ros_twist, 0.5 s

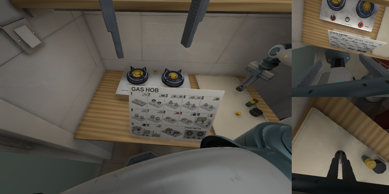R 390 -805 74, 0 -1 -100, -99 -13 1, 11. L 309 -95 495, -1 -1 -100, 0 -100 1, 128. Base. Camera 124 -24 585, 58 -16 -80, -27 -96 0

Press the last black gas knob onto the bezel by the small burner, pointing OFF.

right_twist: {linear: {x: 0.026, y: 0.168, z: 0.023}, angular: {x: 0.00, y: 0.00, z: -0.71}}
right_gripper: {position: 0.000}
left_twist: {linear: {x: 0.000, y: 0.000, z: 0.000}, angular: {x: 0.00, y: 0.00, z: 0.00}}
left_gripper: {position: 0.128}
cmd_vel: {linear: {x: 0.000, y: 0.000}, angular: {z: 0.000}}
